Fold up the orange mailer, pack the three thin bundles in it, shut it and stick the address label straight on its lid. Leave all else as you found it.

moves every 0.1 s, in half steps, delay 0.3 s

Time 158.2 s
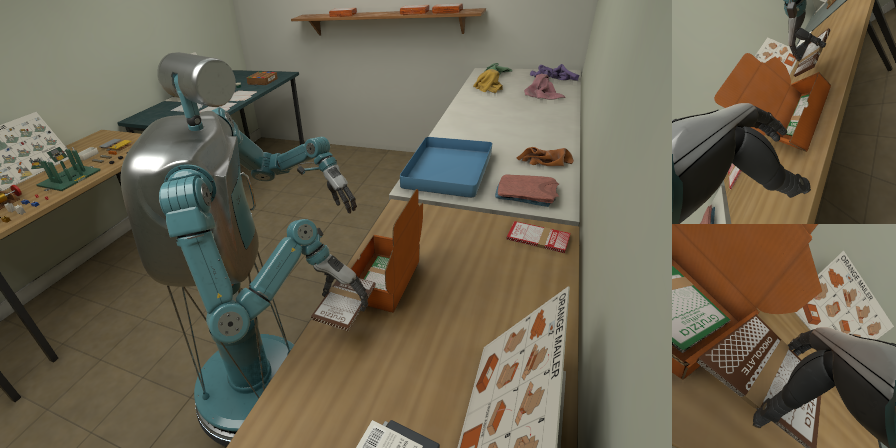C534 R492710472493600496590504457096t515493625i521611620m504611623e425691436 L491698568520598492450517585074t515498625i521409625m504409625e415683626

R558504604e559488589
R558504605e554482592
R560504604e550474590
R559512595e543470584
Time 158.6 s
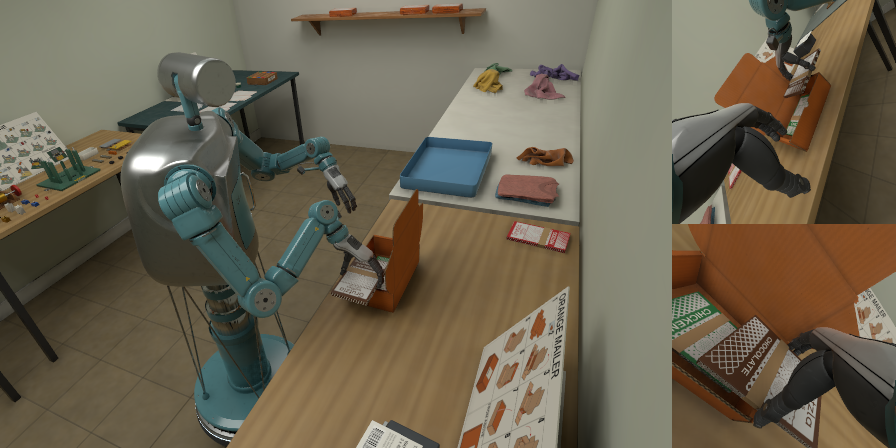C534 R504711494493600496590505457096t515493624i521611620m504611623e440690456 L491698568520598492450517585074t515498625i521409625m504409625e415683626

R550542561e523482553
R537574524e504496522
R521586500
R507578498
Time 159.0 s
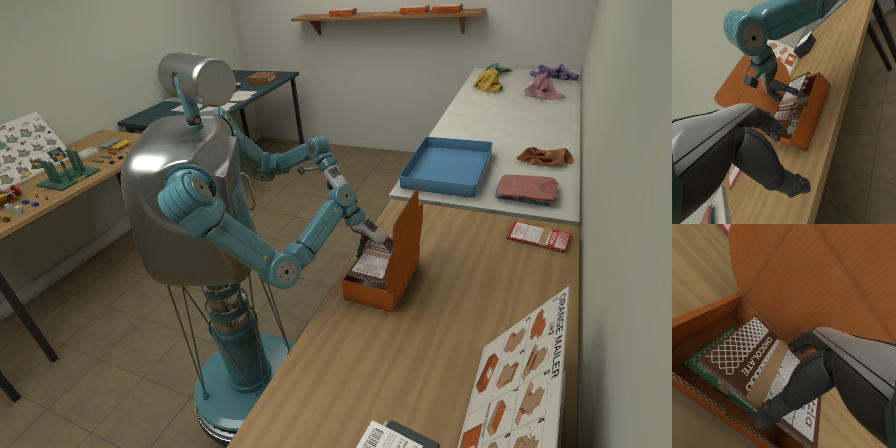C534 R517717514493600495590504457096t515493624i521611620m504611623e449684473 L491698568520598492450517585074t515498625i521409625m504409625e415683626

R499556498
R499532498
R499516498501502498500
hold
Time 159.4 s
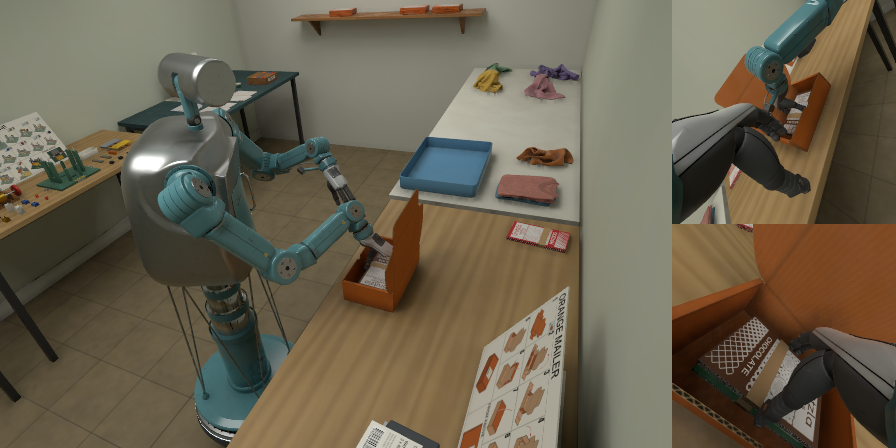C534 R519730514493600496590504458096t515493624i521611620m504611623e447686474 L491698568520598492450517585074t515498625i521409625m504409625e415683626

Rt502536503m501484503
hold
R502500501500500500500
hold
hold
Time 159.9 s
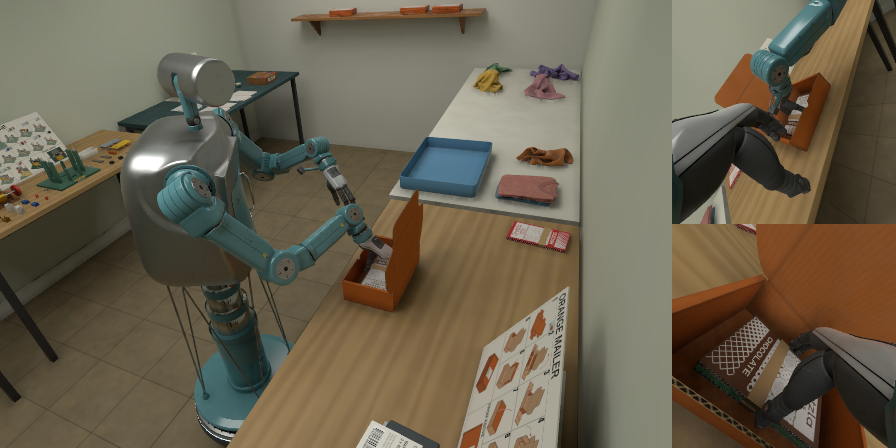C534 R519731514496600496590502457096t514492624i521611620m504611623e447686474 L490698568520598492450517585074t515498625i521409625m504409625e415683626

R499502498
hold
R500500500
hold
